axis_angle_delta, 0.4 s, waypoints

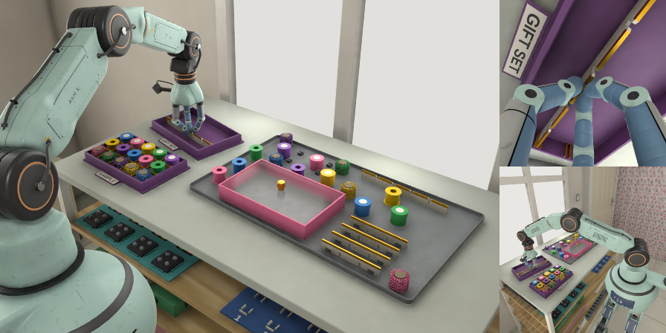R 222 -616 28, 1 1 -100, -11 -99 -1, 0, tips 0 -7 146, 4 5 145, -6 5 146. Base. Camera -841 294 737, 58 -63 -52, -75 -67 -2

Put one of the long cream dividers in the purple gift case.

position: 0.0 0.0 -0.1; gripper: 1.1; thumb: 0.0 -0.8 0.0; index: 0.6 0.4 0.1; middle: -0.7 0.4 0.0
base: 0.0 0.0 0.0
